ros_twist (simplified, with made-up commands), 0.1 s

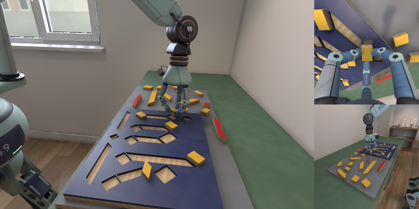R 525 236 64, -1 -10 -99, 95 30 -4, 24, tips 0 -20 146, 17 10 147, -17 9 146. Base. Camera 559 -284 324, -16 89 -43, 98 19 2

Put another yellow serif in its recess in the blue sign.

twist: {linear: {x: -0.004, y: 0.003, z: -0.022}, angular: {x: 0.00, y: 0.00, z: 0.00}}
gripper: {position: 0.009}
thumb: {thumb_x: 0.000, thumb_y: 0.000, thumb_z: 0.000}
index: {index_x: 0.000, index_y: 0.000, index_z: 0.000}
middle: {middle_x: 0.000, middle_y: 0.000, middle_z: 0.000}
cmd_vel: {linear: {x: 0.000, y: 0.000}, angular: {z: 0.00}}
